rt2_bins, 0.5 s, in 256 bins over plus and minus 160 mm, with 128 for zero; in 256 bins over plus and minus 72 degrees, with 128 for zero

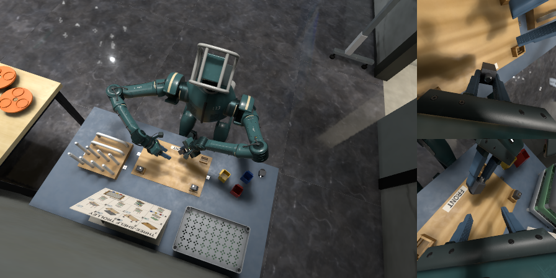R 391 -132 775, -5 66 -75, 64 59 48, 64. L 327 -54 738, 3 -50 -86, -56 -72 40, 27. Base. Camera 763 111 1949, -42 -3 -91, -30 95 10

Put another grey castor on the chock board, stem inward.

0 148 182 125 125 83 170 106 118 199 141 166 121 64 253 128 128 128
